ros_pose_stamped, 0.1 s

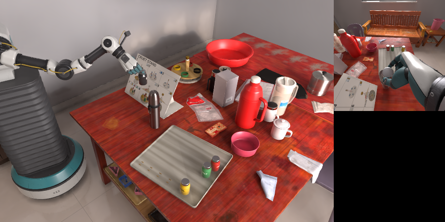R 676 -530 388, 59 1 -81, 1 -100 -1, 19, tips 15 23 124, 16 70 125, 7 45 63, -10 42 56, -22 41 51. Base. Camera 239 -1683 1124, 35 68 -64, 89 -46 0
pose: {position: {x: 0.6755, y: -0.5303, z: 0.3879}, orientation: {x: -0.951, y: -0.006, z: -0.309, w: 0.005}}
gripper: {position: 0.0191}
thumb: {thumb_x: 0.0152, thumb_y: 0.0233, thumb_z: 0.1242}
index: {index_x: 0.0157, index_y: 0.0700, index_z: 0.1250}
middle: {middle_x: 0.0067, middle_y: 0.0447, middle_z: 0.0627}
ring: {ring_x: -0.0104, ring_y: 0.0423, ring_z: 0.0559}
little: {little_x: -0.0219, little_y: 0.0413, little_z: 0.0512}
base: {forward: 0.0000, left: 0.0000, turn_left: 0.000}

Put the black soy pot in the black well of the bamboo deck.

pose: {position: {x: 0.6747, y: -0.5310, z: 0.3881}, orientation: {x: -0.951, y: -0.006, z: -0.309, w: 0.005}}
gripper: {position: 0.0040}
thumb: {thumb_x: 0.0174, thumb_y: 0.0422, thumb_z: 0.1198}
index: {index_x: 0.0178, index_y: 0.0521, index_z: 0.1200}
middle: {middle_x: 0.0067, middle_y: 0.0447, middle_z: 0.0626}
ring: {ring_x: -0.0106, ring_y: 0.0425, ring_z: 0.0556}
little: {little_x: -0.0213, little_y: 0.0406, little_z: 0.0514}
base: {forward: 0.0230, left: 0.0122, turn_left: -0.003}
